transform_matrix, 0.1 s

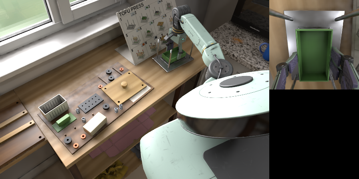R 778 -313 53, 0 0 -100, 99 16 0, 68. Base. Camera -9 295 864, 59 -27 -76, -41 -91 1
matrix: -0.165 0.986 -0.001 0.778 0.986 0.165 -0.002 -0.313 -0.002 -0.002 -1.000 0.053; gripper: 0.068
base: 0.000 0.000 0.000

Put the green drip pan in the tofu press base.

matrix: -0.165 0.986 -0.002 0.778 0.986 0.165 -0.002 -0.316 -0.001 -0.002 -1.000 0.044; gripper: 0.062
